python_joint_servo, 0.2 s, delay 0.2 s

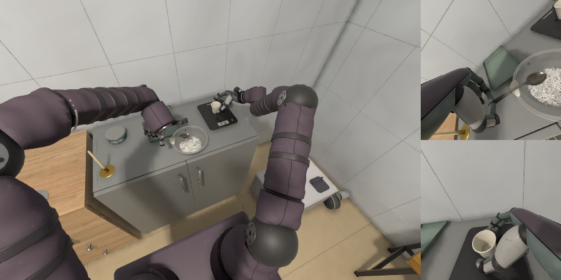R joints 30 45 -4 85 -104 -39 112, 739 -367 49, 18 72 -67, 97 -24 0, 65, tips 15 2 140, 23 82 141, 6 82 140, -9 32 70, -22 32 62. L joints -26 33 5 100 112 -47 -107, 563 -20 108, -1 13 -99, -100 -6 0, 0, tips 17 -31 121, 17 -50 123, 7 -36 69, -9 -35 60, -22 -34 54. Torso joints 452. Camera 44 -32 692, 58 -25 -77, -39 -92 0
right.servo_j([0.515, 0.787, -0.065, 1.478, -1.822, -0.679, 1.958])
right.gripper.move(0.065)
right.move_thumb(0.015, 0.002, 0.140)
right.move_index(0.023, 0.082, 0.141)
right.move_middle(0.006, 0.082, 0.140)
right.move_ring(-0.009, 0.032, 0.070)
right.move_little(-0.022, 0.032, 0.062)
left.servo_j([-0.453, 0.577, 0.088, 1.741, 1.957, -0.822, -1.863])
left.gripper.move(0.000)
left.move_thumb(0.017, -0.031, 0.121)
left.move_index(0.017, -0.050, 0.123)
left.move_middle(0.007, -0.036, 0.069)
left.move_ring(-0.009, -0.035, 0.060)
left.move_little(-0.022, -0.034, 0.054)
torso.move(0.452)

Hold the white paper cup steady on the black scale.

right.servo_j([0.512, 0.789, -0.069, 1.476, -1.827, -0.678, 1.964])
right.gripper.move(0.056)
right.move_thumb(0.015, 0.007, 0.140)
right.move_index(0.023, 0.077, 0.141)
right.move_middle(0.006, 0.077, 0.140)
left.servo_j([-0.494, 0.619, 0.090, 1.689, 1.964, -0.899, -1.881])
left.move_thumb(0.017, -0.033, 0.120)
left.move_index(0.018, -0.047, 0.121)
